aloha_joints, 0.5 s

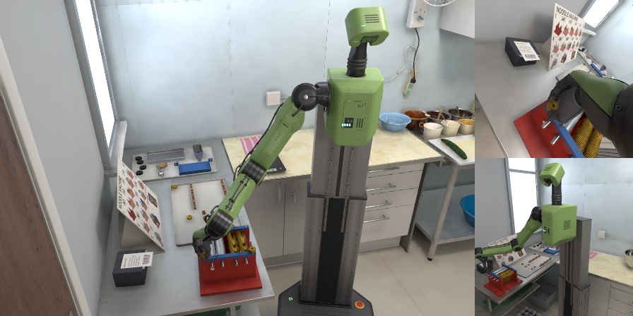R joints 19 33 69 -110 118, 409 -507 1000, 2 2 -100, -70 -71 -3, 17, tips 12 32 124, 25 62 125, 6 65 125, -10 43 56. Torso joints 934. Base. Camera 1412 -212 1973, -86 -14 -49, -14 99 -3
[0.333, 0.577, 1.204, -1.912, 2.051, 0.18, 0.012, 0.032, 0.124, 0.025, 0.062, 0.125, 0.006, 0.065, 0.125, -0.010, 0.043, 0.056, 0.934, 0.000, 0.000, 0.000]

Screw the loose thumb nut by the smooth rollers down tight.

[0.335, 0.575, 1.201, -1.913, 2.053, 0.35, 0.014, 0.022, 0.124, 0.024, 0.072, 0.125, 0.006, 0.070, 0.125, -0.010, 0.041, 0.062, 0.934, 0.000, 0.000, 0.000]
